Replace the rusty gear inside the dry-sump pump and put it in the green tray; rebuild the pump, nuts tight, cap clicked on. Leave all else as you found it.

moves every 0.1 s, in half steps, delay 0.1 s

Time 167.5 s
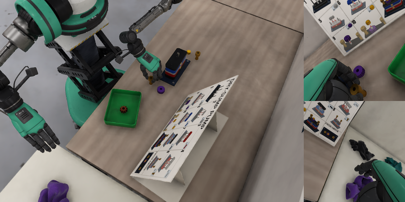C559 R414704336500600500573500432096t515488623i521606624m504606625r487607622l472604602e344706393 L503744420506600496415507552017t515471624i521440626m503439625r488446622l472444609e529690504

hold
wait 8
L500482500
L503458501
L512426503t501487496e503462512
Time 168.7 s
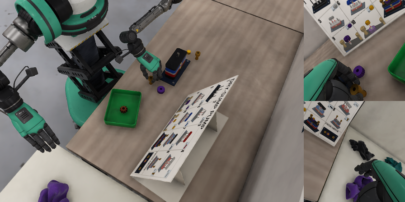C559 R414704336500600500573500432096t515488623i521606624m504606625r487607622l472604602e344706393 L503742420506600496415507552017t515472624i521440626m503439625r488446622l472444609e530689504

L522406509e505454520
L541400516t501485496i499509497m501505498e508452536
L558410524500498500500t501484495i499510496m501506497
L576432530t501483495
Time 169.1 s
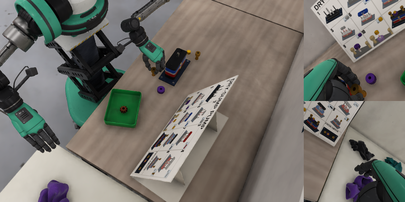C559 R414704336500600500573500432096t515488623i521606624m504606625r487607622l472604602e344706394 L509725422506600496415507552017t515471624i521440626m504439626r488446622l472444609e531680511

L582460534i500510496
L571486528
L550502521
L523508511
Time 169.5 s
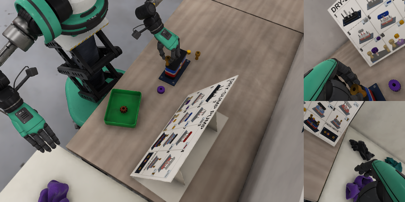C559 R414704336500600500573500432096t515488623i521606624m504606625r487607622l472604602e344706394 L524717428506600496414507551016t515471624i521441625m504439625r488446622l472444609e534680522

hold
hold
hold
hold
hold
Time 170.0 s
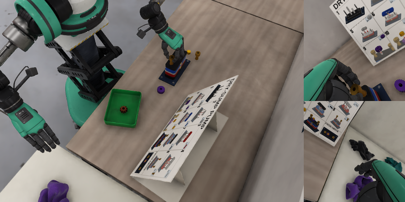C559 R414704336500600500573500432096t515488623i521606624m504606625r487607622l472604602e344706394 L526718429506600496414508551016t515471624i521441625m504439625r488446622l472444609e534681523

L500498500500500496500
L499500498501500493500
L497504499
L498508501
L500510500
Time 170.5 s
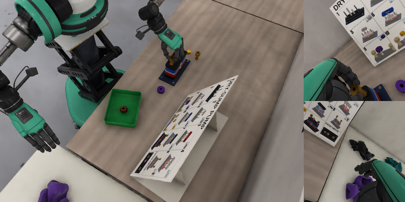C559 R414704336500600500573500432096t515488623i521606624m504606625r487607622l472604602e344706394 L525719428510599497415510551016t515471624i521441625m504439625r488446622l472444609e534681522

L500512500
L500512500
L501510502
hold
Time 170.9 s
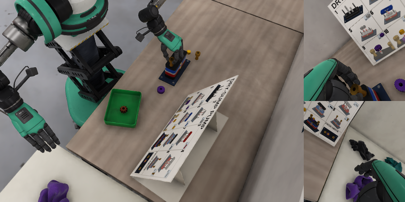C559 R414704336500600500573500432096t515488623i521606624m504606625r487607622l472604602e344706394 L526721428510599497414510551016t515471624i521441625m504439625r488446622l472444609e534682522

L500498500
hold
hold
hold
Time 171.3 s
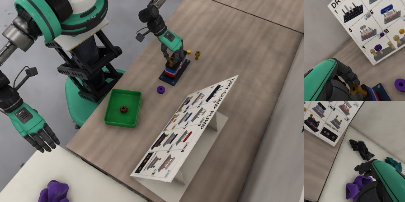C559 R414704336500600500573500432096t515488623i521606624m504606625r487607622l472604602e344706394 L526721428509599497414510551016t515471624i521441625m504439625r488446622l472444609e534682522

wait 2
L498500501500516500500
L498500501500530500500
L498500501500540500500t503484495m500507497
L498500501500540500500
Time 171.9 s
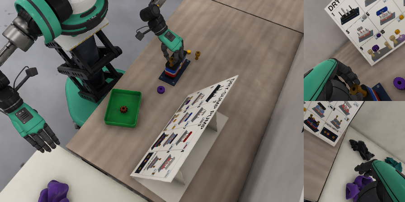C559 R414704336500600500573500432096t515488623i521606624m504606625r487607622l472604602e344706394 L526721428509599496422510561016t515471624i521440625m504439625r488446622l472444609e534683526

L498500501500540500500
L496500502500540500500
L496500502498542501500
L498500501498542501500
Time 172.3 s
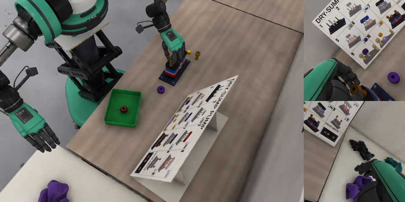C559 R414704336500600500573500432096t515488623i521606624m504606625r487607622l472604602e344706394 L525721429508599494442510581016t516470624i521440625m503439625r488446622l472444609e535684534

L498500501498540501500e498502528
L498500501500540500500
L496500502500540500500t500484496
L496500502501538502500
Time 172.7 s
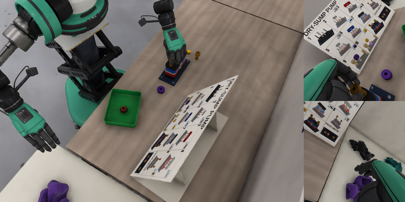C559 R414704336500600500573500432096t515488623i521606624m504606625r487607622l472604602e344706394 L525721429506599491467510594016t517470624i521440625m503439625r488446622l472444609e534685539

L497502499500524500500
L497500499500510500500
hold
hold
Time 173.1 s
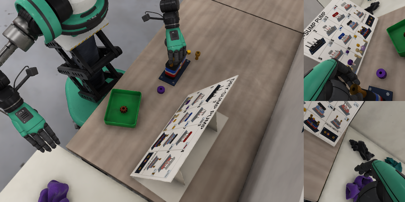C559 R414704336500600500573500432096t515488623i521606624m504606625r487607622l472604602e344706394 L525721429504599491481510598016t515471624i521441625m503439625r488446622l472444609e534686540

L500498500500500500500
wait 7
Lt503484495i499509497
L498500501t501492498i499504499m501503499
L498502501t499500500i500499500m500499500
Lt500501500r500499500l500499500
L497502499500496500500t500502500i500499500m500499500r500498500l500498500
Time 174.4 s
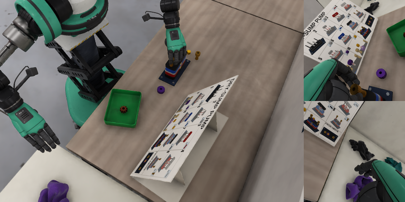C559 R414704336500600500573500432096t515488623i521606624m504606625r487607622l472604602e344706394 L525721429504599491481510598019t515472624i521439626m504438625r488446622l472444609e534686540

L499502498500484500500t500502500i500498500m500498500r500497500l500497500
L499500498500470500500t500503500i500497500m500497500r500496500l500496500
L500500500500462500500t501507500i500491500m500491500r500488500l500491500
L500498500500458500500t501505500m500493500r500490499l500486500
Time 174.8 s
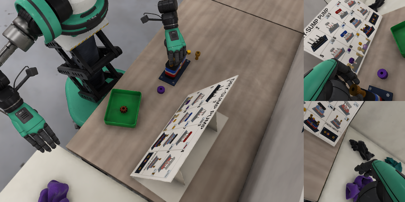C559 R414704336500600500573500432096t515488623i521606624m504606625r487607622l472604602e344706394 L525722429505600492468510594024t514475624i521437626m504435625r488442622l472440609e535685538

L502498499500458500500t500502500i500494500r500491500
L502498499499460498500r500493500l501492500
L500500500499460498500t500499500i500499500
L500500500502460499500e501488464
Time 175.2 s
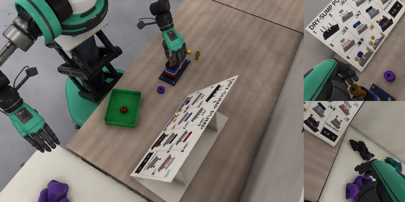C559 R414704336500600500573500432096t515488623i521606624m504606625r487607622l472604602e344706394 L525721429508599493443510581034t515478624i521429626m504429625r488430622l472427609e535685533

L499500498502460499500
L501498497502460499500
L502500499500460500500
L503500501500462500500
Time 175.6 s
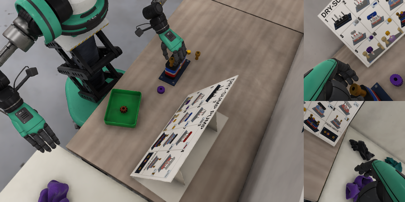C559 R414704336500600500573500432096t515488623i521606624m504606625r487607622l472604602e344706393 L525721428509599496422510562034t515478624i521429626m504429625r488429622l473426609e534683525

L504498503503476505500
L504494509504490514500
L510494531
L510498549e503494554
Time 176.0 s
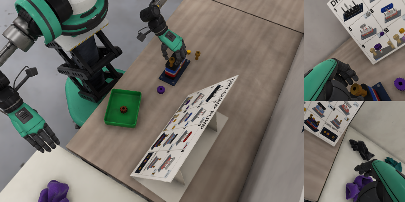C559 R414704336500600500573500432096t515488623i521606624m504606625r487607622l472604602e344706393 L526721430504600498414504550034t515478624i521429626m504429625r488429622l473426609e534683524

L492500539e502496537
L470500512e500496500
L460502481
L461502461
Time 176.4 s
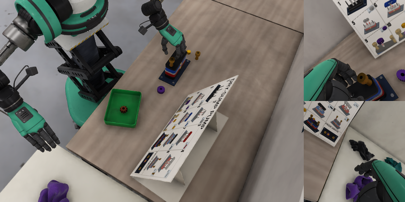C559 R414704336500600500573500432096t515488623i521606624m504606625r487607622l472604602e344707393 L524721436504600498413504550036t515478624i520426626m504429625r488429622l473426609e535682527

L459500446
L460500444501504502500i502514499
L474500446i501513498m502508498
L495500456i500503499m502513497r501504499
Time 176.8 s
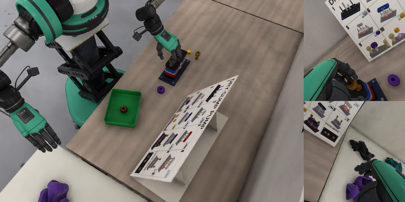C559 R414704336500600500573500432096t515488623i521606624m504606625r487607622l472604602e344706393 L519721426504600499413504550038t515478624i521429626m503421627r486421623l473426609e533682516

L525500492i500499500m501506499r501510498e502498508
L549498534i500497501m500501500e510498553
L550498569m500498501r500501500e513502583
L531500578i500499500e509504584
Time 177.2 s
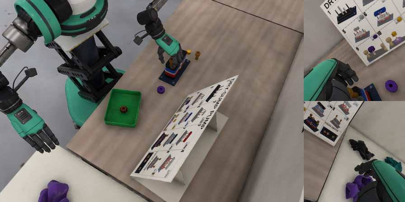C559 R414704336500600500573500432096t515488623i521606624m504606625r487607622l472604602e344706394 L525721427503600499414503551033t515478624i521430625m504431625r487430621l473426609e534682523

L496502553r500499501
L469500515r500499500
L459500479
L461500461
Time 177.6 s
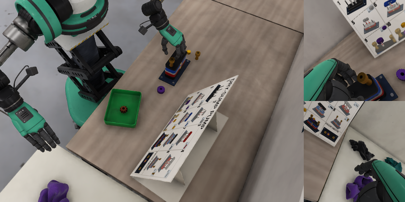C559 R414704336500600500573500432096t515488623i521606624m504606625r487607622l472604602e344706394 L524721436503600498414504550035t515478624i520426626m504429625r487429622l473426609e535683527

L459500446i501506500
L462500443i502514499
L473500444i501513498m502508498
L494500454i501504499m502513497
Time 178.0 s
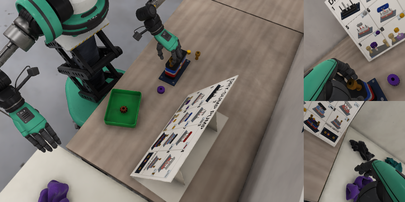C559 R414704336500600500573500432096t515488623i521606624m504606625r487607622l472604602e344706394 L519721426504600498413504550037t515478624i521429625m503422627r486421622l473426609e533682516

L525500492i500499500m500505499r502509499e502496508
L549500534i500497501m500501500r501506499
L549498570m500498501r500501500
L531500578
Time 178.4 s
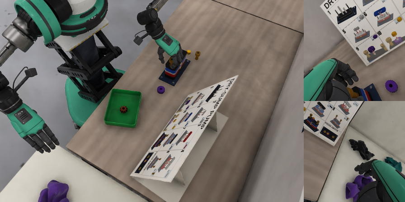C559 R414704336500600500573500432096t515488623i521606624m504606625r487607622l472604602e344706394 L524721427503600499414503551033t515478624i521430625m504430625r488430621l473426609e534682523

L498500552m500499500
L471500514
L459500479
L463500464e495490452
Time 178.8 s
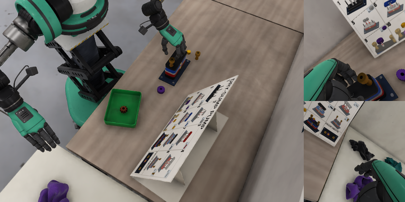C559 R414704336500600500573500432096t515488623i521606624m504606625r487607622l472604602e344706393 L524721436503600498414504550035t515478624i520426626m504429625r487429621l473426609e535683527

L469502466i501506499
Li502514499
Li501515498
L487500500i500515498m501510499
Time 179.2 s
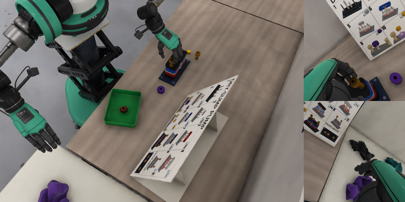C559 R414704336500600500573500432096t515488623i521606624m504606625r487607622l472604602e344706394 L521721431504600498413504550042t515478624i521421626m503420627r487429621l473426609e534682522

Li499515498m501513498
Li499515497m501516497
L482502491i499514497m501518496
L471502472i499514497m501520496
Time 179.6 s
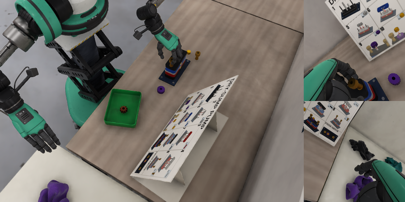C559 R414704336500600500573500432096t515488623i521606624m504606625r487607622l472604602e344706394 L521721430504600498414504551040t515478624i522426626m504419627r487429621l473426609e534682521

L476500458m501521495
L488500452i500497501m501522494
L518500487i500491502m500515495r502509499
L548500535i500491502m500496501r502508499
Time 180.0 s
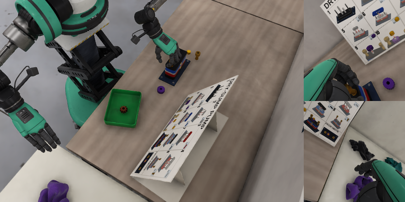C559 R414704336500600500573500432096t515488623i521606624m504606625r487607622l472604602e344706394 L519721422503600499414503551025t515478624i521437624m505439622r487426622l473426609e533682515

L548498550m499490503r500502500
L531500536m499489504r500499500
Li500499500m499494502
Lm500497501
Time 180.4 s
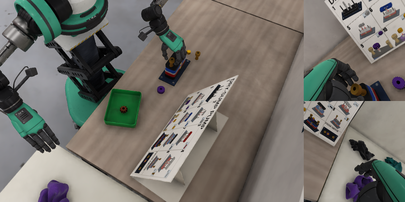C559 R414704336500600500573500432096t515488623i521606624m504606625r487607622l472604602e344706394 L526721430503600498414503551033t515477624i521430625m504430625r488429621l473426609e534683523

L498500496
Le500492500
hold
hold
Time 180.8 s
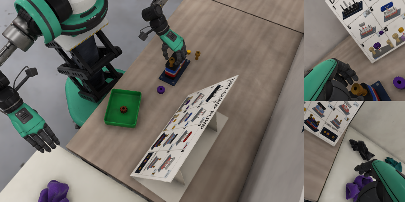C559 R414704336500600500573500432096t515488623i521606624m504606625r487607622l472604602e344706394 L526721429503600498414504551034t515477624i521429625m504428626r488428622l473426609e534682523

L506500526
L507500548
L493500541
L471500514
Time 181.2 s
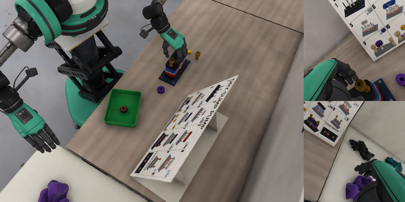C559 R414704336500600500573500432096t515488623i521606624m504606625r487607622l472604602e344706394 L527721435503600498414504551034t515477624i521429625m504428626r488428622l473426609e535683529

L460502481
L461502459
L458502445i501506500
L463502445i502514499m500501500e491494438
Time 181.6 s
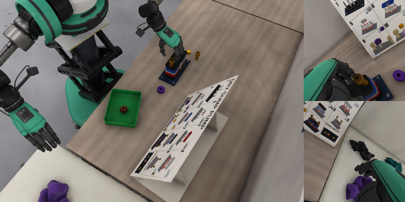C559 R415704336500600500573500432096t515488623i521606624m504606625r487607622l472604602e344706394 L522722432504600498413504549041t515477624i520418626m503424626r488428622l473426609e534683521

L475500448i501512499m502510498e489490450
L497500457i501503500m501512498r501506499
L526498494i500499500m500505499r501510499
L550502536i500497500m499500500
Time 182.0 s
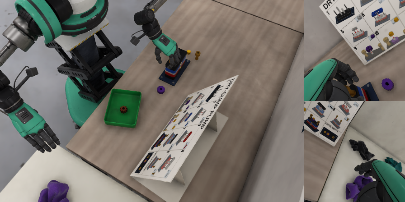C559 R413704336500600500573500432096t515488623i521606624m504606625r487607622l472604602e344706394 L519721422503600499414503551032t515478624i522432625m504430625r488427622l473426609e532682515

L550500569m500498500r500501500
L531500578r500499500
L496498553
L469500515r500499500
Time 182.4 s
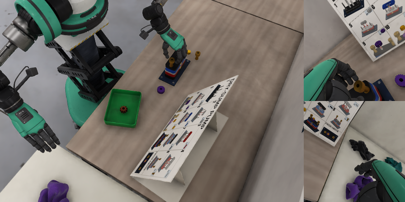C559 R414704336500600500573500432096t515488623i521606624m504606625r487607622l472604602e344706394 L527722435503600498414504551034t515478624i521429625m504429625r488429621l473426609e535683529

L459500479e498490468
L461502459i500501500
L459500446i501507500
L460502444i501514499
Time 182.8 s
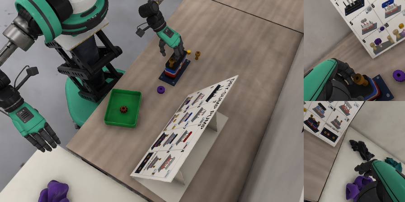C559 R415704336500600500573500432096t515488623i521606624m504606625r487607622l472604602e344706394 L522722432504600498413504549041t515478624i520418626m503425626r488429621l473426609e534682521

L474500446i501512499m502509499
L496500455i500502500m502512498
L528500493i500498500m500505499r502510499
L549500534m500501500
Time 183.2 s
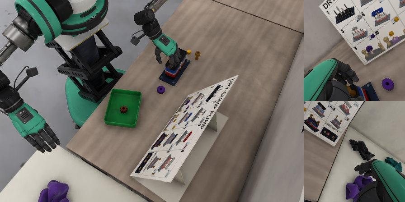C559 R414704336500600500573500432096t515488623i521606624m504606625r487607622l472604602e344706394 L519722422503600499414503551032t515478624i521431625m505430625r487427622l473426609e533682515

L548500568m499499500r500501500e513502580
L531500578r500499500e509498584
L496498553m500499500
L469498515
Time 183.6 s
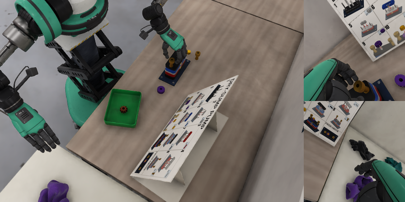C559 R414704336500600500573500432096t515488623i521606624m504606625r487607622l472604602e344706394 L527722435503600498414504551034t515478624i521429625m504429625r488429621l473426609e535683529

L459502479
L461502461
L459500446i501506500
L460500444i502513499
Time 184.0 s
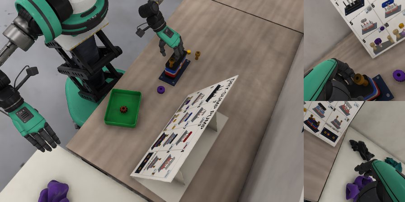C559 R415704336500600500573500432096t515488623i521606624m504606625r487607622l472604602e344706394 L522722432504600498413504549040t515478624i519418626m503427626r488429621l473426609e534682522

L471500439i502515499
L490500445i502512498m504510498
L515500484496506497500i501501500m503512498r502501500e502498510
L531502523493508494500i500496501r505501500e510498557
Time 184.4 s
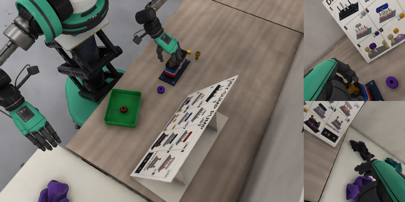C559 R414703337500600500573500432096t515488623i521606624m504606625r487607622l472604602e344706394 L520722424503600499413504549032t515478624i521434625m504428625r485426622l473426609e533682515

L534502539497504493500i500495501m500501500
Lm500498500r500501500
L503500507
hold
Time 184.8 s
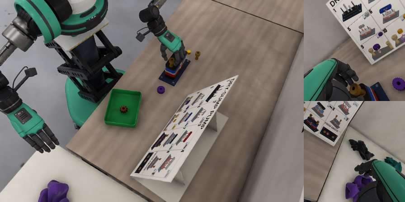C559 R414704336500600500573500432096t515488623i521606624m504606625r487607622l472604602e344706394 L525722429507600496414508551033t515478624i521429626m504430625r488428622l473426609e534682523

hold
hold
Lt500497500i500504500m500502501r500503500l500502500
Lt500495500i500506500m500504501r500505500l500504500
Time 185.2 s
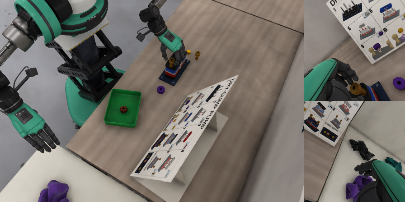C559 R414704336500600500573500432096t515488623i521606624m504606625r487607622l472604602e344706394 L525722429507600497414508551033t515478624i521429626m504429625r487429622l473426609e534682523

Lt500495500m500504500r500505500l500504500
L500500500498498501500t500495500i500506500m500506500r500505500l500505500
Lt500495500i500506500m500506500r500505500l500505500
L500498500500504500500i500506500r500505500l500505500
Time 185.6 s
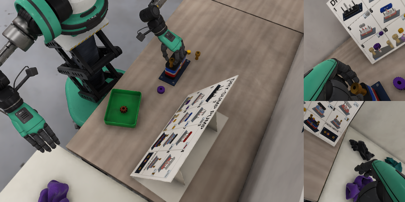C559 R414704336500600500573500432096t515488623i521606624m504606625r487607622l472604602e344706394 L525722429507600496414508550022t515472624i521435626m504435626r487435622l473432610e534683523

L498498501500524500500t500498500i500501500m500501500r500505500l500505500
L499500503500546500500t501490497i499507498m500503498r500506500l500507500
L499500503500558500500t502480493i499512496m500506497
L499500503500560500500t501480493i499513495
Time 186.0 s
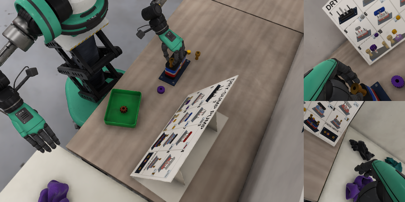C559 R414704336500600500573500432096t515488623i521606624m504606625r487607622l472604602e344706394 L525722429506600495426508567017t517469624i521437626m504437625r487441622l472439610e535684530

L500498500500488500500t499483494
Lt497483494i499515495m501506498r500501500l500502500
hold
L500498500i499514496
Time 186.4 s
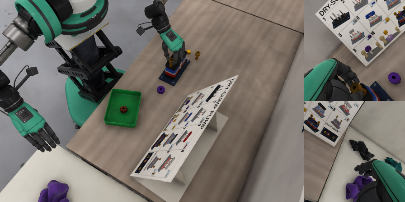C559 R414704336500600500573500432096t515488623i521606624m504606625r487607622l472604602e344706394 L525722429506600495426508567016t516468624i521438626m504437625r487443622l472442610e535684529

hold
L501498502500504500500t500479492i499515495m500507497
L500498500500518500500t500477491i499516494m500508497
L501498502500530500500t500475491i499517494e500500529
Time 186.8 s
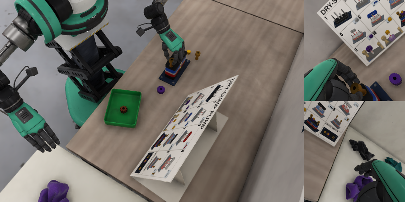C559 R414704336500600500573500432096t515488623i521606624m504606625r487607622l472604602e344706394 L525722429506600495427508568016t516468624i521438626m504437625r487444622l472443610e535685530

L501498502498538501500t500474490m501509497
L500500500500488500500i500518493m501508497
L500500500500474500500
Lt497475490
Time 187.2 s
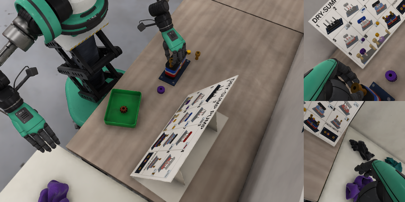C559 R414704336500600500573500432096t515488623i521606624m504606625r487607622l472604602e344706394 L525722429505600495431508572015t517468624i521437626m503438625r487444622l472443610e535685530

hold
hold
Lt499485495i499510497m501505498
Lt500499500i500501500m500501500
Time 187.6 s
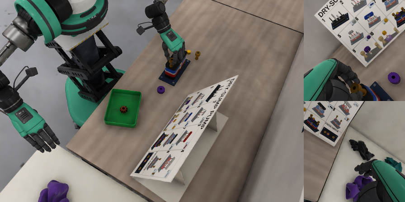C559 R414704336500600500573500432096t515488623i521606624m504606625r487607622l472604602e344706394 L525722429506600495430508571016t517469624i522437626m504438626r487444622l472443610e535685530

L500498500t500501500i500499500m500499500r500499500l500499500
L500494500t500501500i500499500m500498500r500498500l500498500
L500478500t499501500i500498500m500497500r500497500l500497500
L501458502t499502500i500498500m500497500r500496500l500496500
L511446508500496500500t499507499i500493499m500493499r500490500l501491500
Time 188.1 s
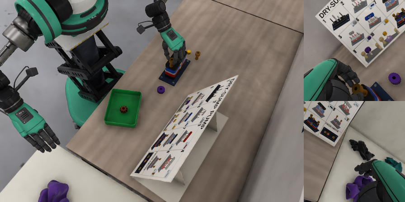C559 R414704336500600500573500432096t515488623i521606624m504606625r487607622l472604602e344706394 L526718429506600495430508571021t516471625i522435626m503435626r487441622l472440610e535683530

L523450520500492500500t499512499i499489499m500489499r500486500l498483500
L547476538500488500500t499513500i499487500m500488500r500482500l500483500
L566506555500488500500i499491500r500488500l500487500
L577536565500486500500m501496500r500493500l501493499
